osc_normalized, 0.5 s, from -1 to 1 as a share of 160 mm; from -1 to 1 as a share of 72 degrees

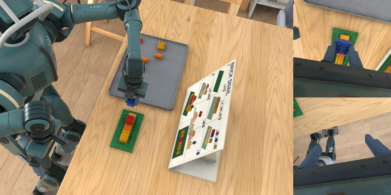R 325 -354 326, 0 0 -100, 0 -100 0, 110. L 453 59 104, -1 0 -100, 100 -1 -1, 30. Base. Camera 645 -718 1241, -10 58 -81, 96 28 8

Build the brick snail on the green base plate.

[0.000, 0.000, 0.000, 0.000, 0.000, 0.000, -1.00, 0.073, -0.445, -0.126, 0.003, -0.004, 0.022, 0.99, 0.000, 0.000, 0.000]
